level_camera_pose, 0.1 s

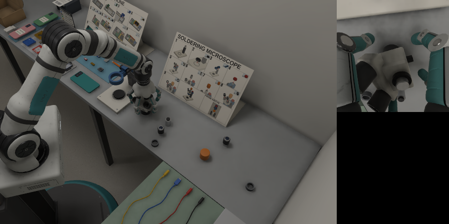R -94 1110 926, 0 100 0, 98 0 -19, 108, tips 0 -62 147, 59 -19 147, 36 50 146, -36 50 147, -58 -19 146. Base. Camera 1930, 1 79 62, 100 -2 0
R476778482500600500598500481108t500500500i500500500m500500500r500500500l500500500 B500500500

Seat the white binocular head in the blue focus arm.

R476777482500600500598500481098t500505500i495501500m497496500r503496500l505502500
